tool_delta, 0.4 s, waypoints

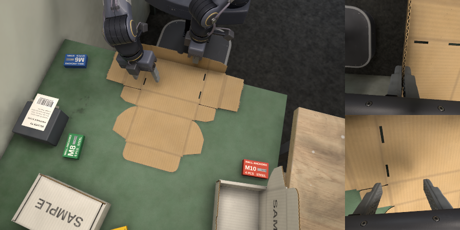R -85 755 426, 22 97 -7, 94 -23 -27, 70. L 89 765 504, -1 100 -4, -27 -5 -96, 3. Base. Camera 1629, 1 93 35, 100 -1 0

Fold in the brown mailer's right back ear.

R533437476467500500488 L501453482495500501497 B500500500
